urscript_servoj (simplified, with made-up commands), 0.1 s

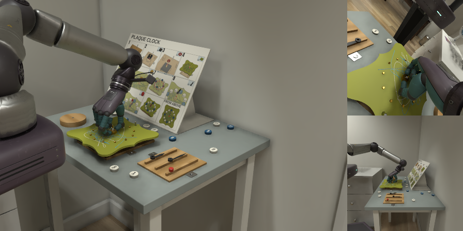R joints -50 80 -62 79 -122 -99 -25, 464 114 32, 0 0 -100, -100 -6 0, 11, tips 17 27 106, 18 63 108, 6 44 74, -10 40 66, -21 39 59. Torso joints 712. Base. Camera -263 -646 507, 75 55 -37, 59 -81 2
servoj([-0.8650, 1.4040, -1.0894, 1.3806, -2.1309, -1.7250, -0.4325])
rq_move(225)
set_thumb([0.017, 0.027, 0.106])
set_index([0.018, 0.063, 0.108])
set_middle([0.006, 0.044, 0.074])
set_ring([-0.010, 0.040, 0.066])
set_little([-0.021, 0.039, 0.059])
set_torso([0.712])
set_base([0.000, 0.000, 0.0000])

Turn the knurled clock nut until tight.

servoj([-0.8546, 1.4022, -1.0870, 1.3790, -2.1126, -1.7344, -0.3959])
rq_move(255)
set_thumb([0.018, 0.034, 0.104])
set_index([0.019, 0.057, 0.105])
set_middle([0.006, 0.044, 0.072])
set_ring([-0.010, 0.040, 0.064])
set_little([-0.021, 0.039, 0.058])
set_base([0.000, 0.000, -0.0002])
